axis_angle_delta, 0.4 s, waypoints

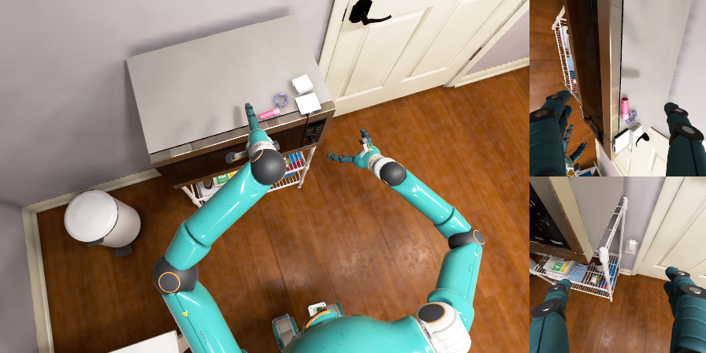R 654 -298 71, 74 16 -66, 27 -96 7, 126, tips 0 -75 146, 12 74 147, -12 74 147. L 661 35 373, 64 -6 -77, 77 -3 64, 126, tips 0 75 146, 12 -73 147, -12 -74 147. Camera 308 122 1198, 28 -9 -96, -31 -95 0

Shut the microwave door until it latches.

right position: 0.0 0.0 0.0; gripper: 12.6; thumb: 0.0 0.1 0.0; index: 0.0 0.0 0.0; middle: 0.0 0.0 0.0
left position: -0.2 0.0 0.1; rotation: 0.14 0.99 0.04 0.3; thumb: 0.0 0.0 0.0; index: 0.0 -0.1 0.0; middle: 0.0 0.1 0.0
